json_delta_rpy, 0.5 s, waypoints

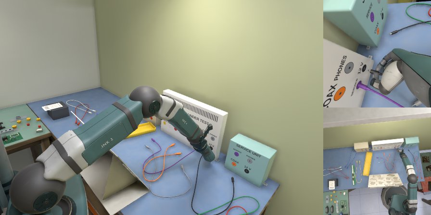R 758 244 60, 44 72 -53, 31 -68 -66, 1, tips 18 35 106, 19 56 108, 6 45 63. Base. Camera 157 -439 720, 39 81 -43, 91 -41 5

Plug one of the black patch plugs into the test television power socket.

{"arm": {"position": {"x": 11.5, "y": 2.3, "z": 2.0}, "rotation": {"roll": 4.0, "pitch": -4.0, "yaw": -3.3}, "thumb": {"thumb_x": 1.0, "thumb_y": 4.3, "thumb_z": -2.1}, "index": {"index_x": 1.3, "index_y": -4.9, "index_z": -2.3}, "middle": {"middle_x": 0.0, "middle_y": -0.7, "middle_z": 0.2}}}
